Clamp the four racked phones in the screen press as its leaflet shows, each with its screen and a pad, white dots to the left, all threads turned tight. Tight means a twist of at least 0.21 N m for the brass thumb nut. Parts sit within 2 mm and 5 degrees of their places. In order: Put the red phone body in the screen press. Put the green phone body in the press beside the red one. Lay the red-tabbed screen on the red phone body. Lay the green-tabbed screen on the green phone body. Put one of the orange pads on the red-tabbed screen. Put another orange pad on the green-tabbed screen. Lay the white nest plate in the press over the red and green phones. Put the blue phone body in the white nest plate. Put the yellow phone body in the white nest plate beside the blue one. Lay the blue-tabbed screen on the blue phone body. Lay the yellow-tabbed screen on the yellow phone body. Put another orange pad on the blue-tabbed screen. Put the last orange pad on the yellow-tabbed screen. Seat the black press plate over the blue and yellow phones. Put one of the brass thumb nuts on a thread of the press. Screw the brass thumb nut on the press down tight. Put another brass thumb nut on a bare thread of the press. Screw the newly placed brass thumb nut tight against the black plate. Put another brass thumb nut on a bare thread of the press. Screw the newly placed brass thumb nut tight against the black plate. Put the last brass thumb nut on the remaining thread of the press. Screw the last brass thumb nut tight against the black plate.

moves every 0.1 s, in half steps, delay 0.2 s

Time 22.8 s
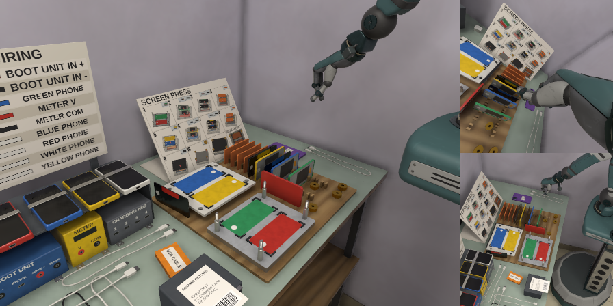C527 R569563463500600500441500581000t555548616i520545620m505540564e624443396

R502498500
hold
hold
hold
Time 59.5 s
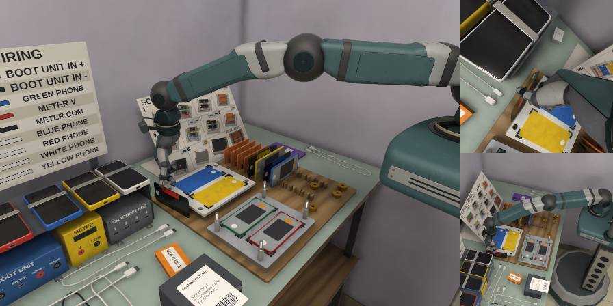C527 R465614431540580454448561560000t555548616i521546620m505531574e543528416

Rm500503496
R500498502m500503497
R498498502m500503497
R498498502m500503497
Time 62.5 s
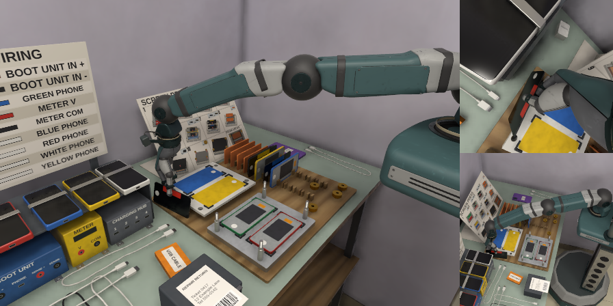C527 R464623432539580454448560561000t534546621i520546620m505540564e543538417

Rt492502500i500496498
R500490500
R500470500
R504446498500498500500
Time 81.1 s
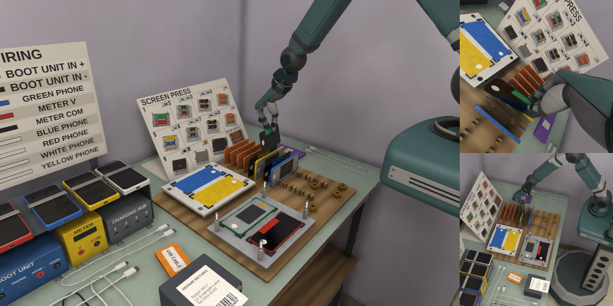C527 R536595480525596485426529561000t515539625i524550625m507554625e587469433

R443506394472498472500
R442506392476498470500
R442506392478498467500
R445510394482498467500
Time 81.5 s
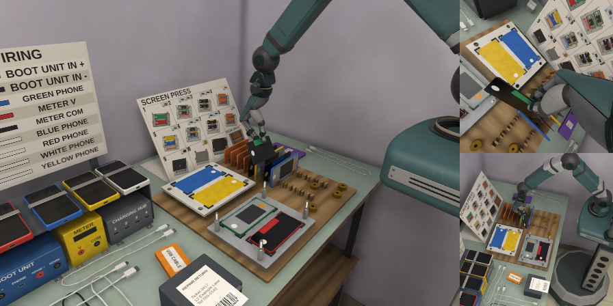C527 R526596458542584466434554552000t515539625i524550625m507554625e577473428

R447512395484496465500
R454524407488496467500
R463546424492498472500
R475564452497498482500
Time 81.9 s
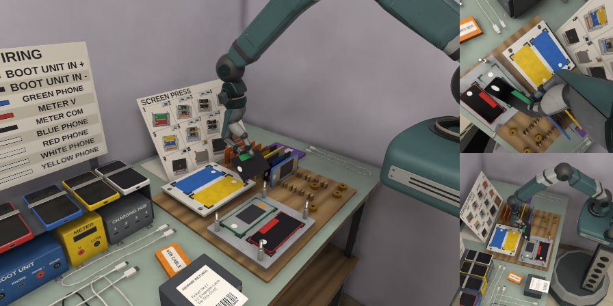C527 R515597435562567458448574542000t515539625i524550625m507554625e564481421

R488570477497500490500
R498570494t504512496i499499499m499496498
R502568502500500500500
R502552504
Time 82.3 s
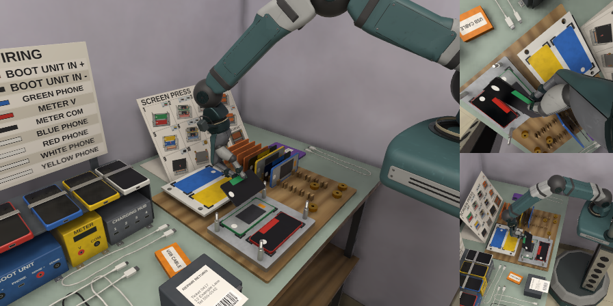C527 R511609426570558457457581540000t515539625i524550625m507554625e553495418

R500526502
hold
hold
hold
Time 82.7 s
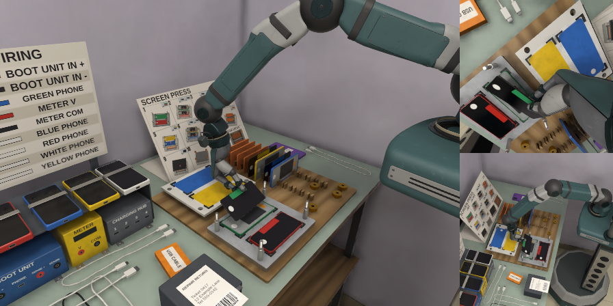C527 R511618426569558457457581540000t515539624i523550626m506553625e550503419

R506506498502508500500
R512510495506516498500
R514512493506522498500
R514512493506520498500
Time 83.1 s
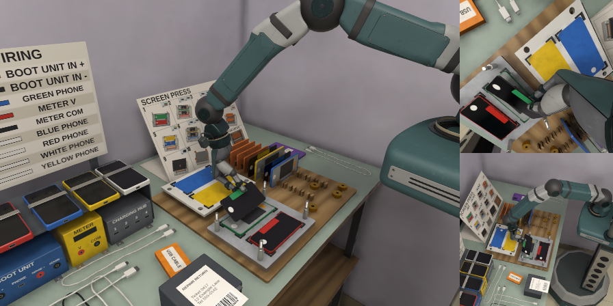C527 R512619426568558455459581542000t515539624i523550626m506553625e550502419

R514512493504514498500
R511510491502508500500
R509510491
R509508491
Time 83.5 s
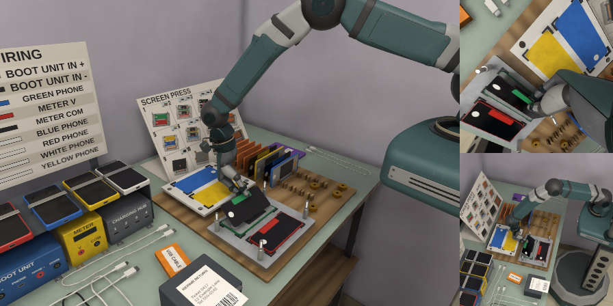C527 R514621424563559449466580550000t515539624i523550626m506553625e550502419

R509506491500500500500
R508502493
hold
R502498498
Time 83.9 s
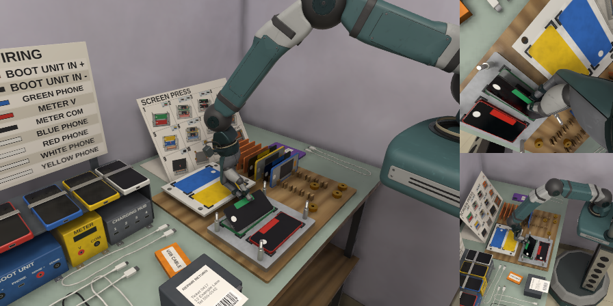C527 R516623422563559449466579550000t515539624i523550626m506553625e550501418

hold
hold
Rt502509497i500501500m500498499
Rt501503499i500499500m500499500
Rt500499500i500501500m500501500
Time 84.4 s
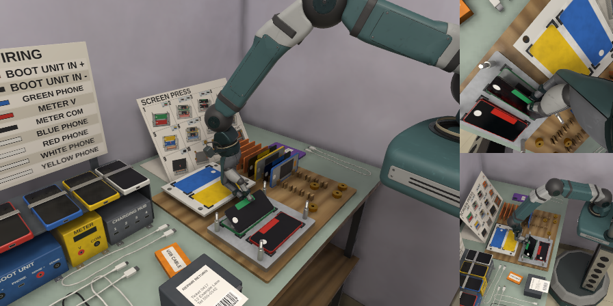C527 R516623422563559449466579550000t515539624i523550626m506553625e551501418

Rt500497500i500503501m500503500
Rt500495500i500504501m500505500
Rt501485499i500517499m500514500
Rt500489500i500518499m500512500
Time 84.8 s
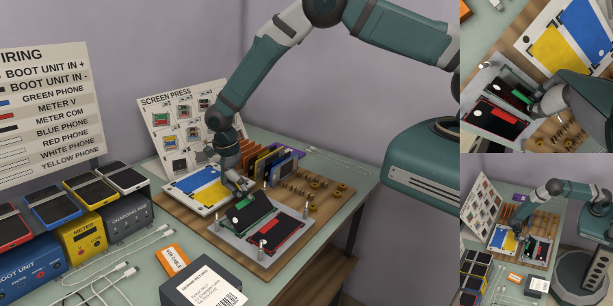C527 R516623422563559449466579550002t515536625i523551626m506555625e551501418

Rt500494500i500513499
Ri500505499
hold
hold
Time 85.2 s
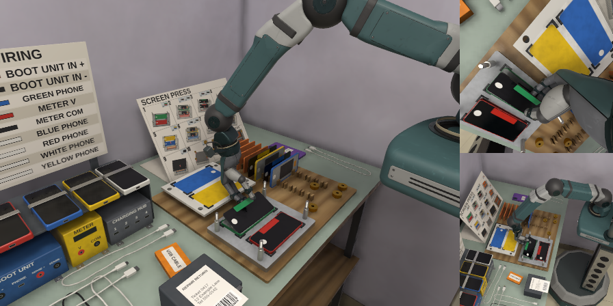C527 R516623422563559449466579550028t515525624i523568626m506568625e551501418

R502500500503500508500i501500500
R504502500505498516500
R504502500505498520500
R504500500507500520500
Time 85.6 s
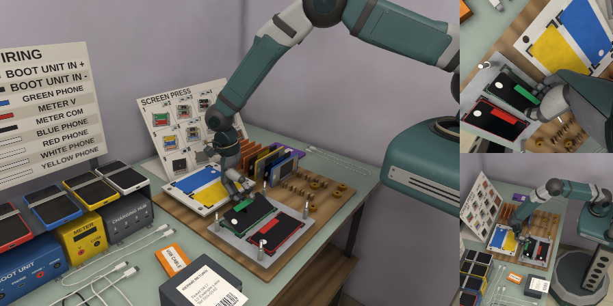C527 R517623422562561450464578551028t515525625i523568625m506569625e551500418

R504502500507500520500
R504502500507500520500
R502502502507500520500
R502502502507500520500
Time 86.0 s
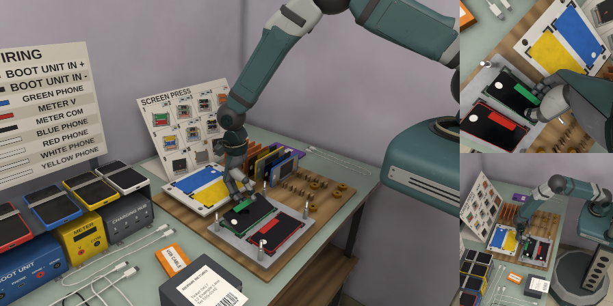C527 R517624422553571453453570554028t515525625i524568625m506569625e554494417

R502502502507498520500
R504502500507498520500
R504502500507500520500
R502502502507500518500
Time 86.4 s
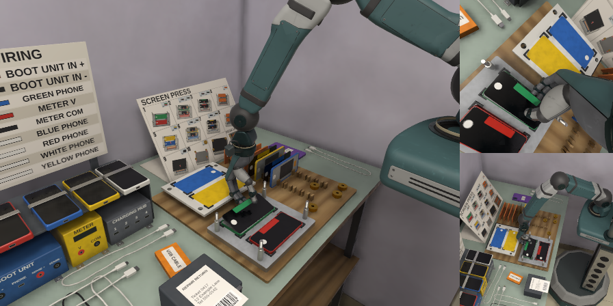C527 R517625422542580457444560557028t515525625i524568625m506569625e556489416

R498504506505500514500
R493500509503500510500
R489488511
R489474511500502502500
